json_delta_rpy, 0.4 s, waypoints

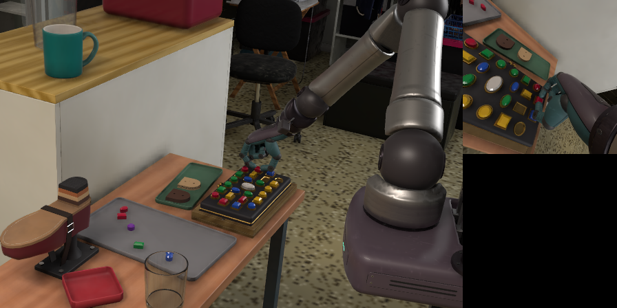R 374 -395 827, 0 0 -100, 96 -27 0, 4, tips 18 33 107, 18 59 108, 6 45 62, -10 43 56, -22 42 50. Camera 209 1179 1584, 13 -90 -41, -98 -18 8

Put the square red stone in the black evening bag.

{"arm": {"position": {"x": -0.1, "y": -0.1, "z": -0.9}, "rotation": {"roll": 0.0, "pitch": -0.2, "yaw": 0.0}, "grip": 0.11, "thumb": {"thumb_x": 0.0, "thumb_y": -4.5, "thumb_z": 0.9}, "index": {"index_x": 0.0, "index_y": 3.7, "index_z": 0.0}, "middle": {"middle_x": 0.0, "middle_y": 0.0, "middle_z": -0.1}, "ring": {"ring_x": -0.1, "ring_y": 0.2, "ring_z": -0.1}, "little": {"little_x": 0.5, "little_y": -0.5, "little_z": 0.3}}}
